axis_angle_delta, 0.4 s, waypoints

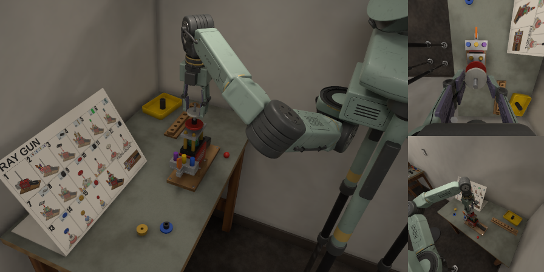R 626 114 1032, -1 0 -100, 100 8 -1, 46. Base. Camera 244 870 1571, 33 -72 -61, -89 -45 6

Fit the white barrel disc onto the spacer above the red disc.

position: 0.0 0.0 -2.4; rotation: -0.60 -0.70 -0.39 0.1; gripper: 5.8
base: 0.0 0.0 0.0
